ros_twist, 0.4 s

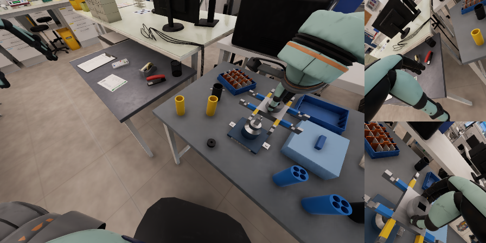R 473 -155 183, 0 0 -100, 79 -61 0, 32, tips 13 16 104, 19 62 105, 4 60 105. L 317 385 325, 0 0 -100, -100 0 0, 81, tips 13 10 103, 18 -89 104, 3 -90 105. Base. Camera 176 22 440, 56 20 -80, 26 -96 -5

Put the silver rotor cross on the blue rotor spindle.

right_twist: {linear: {x: 0.004, y: 0.005, z: -0.001}, angular: {x: 0.00, y: 0.00, z: 0.00}}
right_gripper: {position: 0.017}
right_thumb: {thumb_x: 0.000, thumb_y: 0.000, thumb_z: 0.000}
right_index: {index_x: 0.000, index_y: 0.000, index_z: 0.000}
right_middle: {middle_x: 0.000, middle_y: 0.000, middle_z: 0.000}
left_twist: {linear: {x: 0.004, y: 0.006, z: -0.003}, angular: {x: 0.00, y: 0.00, z: 0.00}}
left_gripper: {position: 0.081}
left_thumb: {thumb_x: 0.000, thumb_y: 0.000, thumb_z: 0.000}
left_index: {index_x: 0.000, index_y: 0.000, index_z: 0.000}
left_middle: {middle_x: 0.000, middle_y: 0.000, middle_z: 0.000}
cmd_vel: {linear: {x: 0.000, y: -0.001}, angular: {z: -0.001}}
